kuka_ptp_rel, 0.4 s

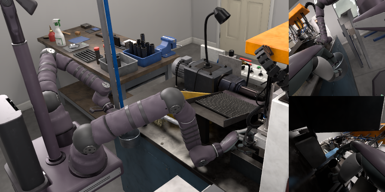R joints 23 56 -3 102 -3 -88 -39, 695 -507 73, 70 -61 -37, 53 10 84, 53, tips 15 8 140, 23 76 140, 7 76 141, -9 32 70, -22 32 63. L joints 63 52 55 134 0 24 -96, 356 82 5, -10 -43 -90, -16 90 -41, 0, tips 15 -36 139, 18 -50 141, 4 -44 138, -13 -44 135, -28 -53 120. Torso joints 582. Camera -284 -1085 986, 50 71 -50, 78 -62 -9

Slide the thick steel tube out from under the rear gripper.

R: PTP_REL {A1 0.19, A2 0.09, A3 0.08, A4 -0.22, A5 -0.18, A6 -0.24, A7 0.39}
R: GRIP(53.8)
L: SET_thumb({thumb_x -0.9, thumb_y -0.6, thumb_z -0.5})
L: SET_index({index_x 0.8, index_y -3.0, index_z 2.9})
L: SET_ring({ring_x 0.1, ring_y -0.5, ring_z 1.3})
